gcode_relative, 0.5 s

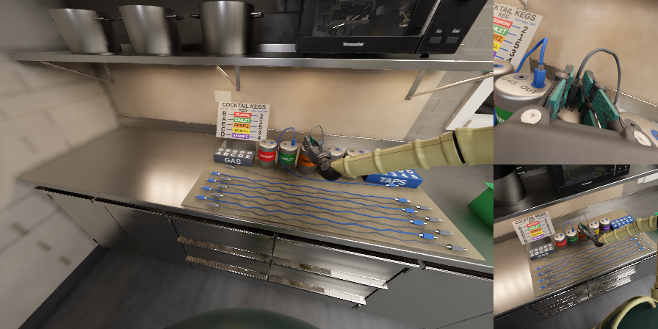R 920 -207 195, 97 23 2, 23 -97 -2, 18. Base. Camera 134 11 604, 80 10 -59, 13 -99 0

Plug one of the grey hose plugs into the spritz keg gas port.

G91 G1 X0.5 Y1.2 Z7.0 A0.0 B0.0 C0.0 S0.2
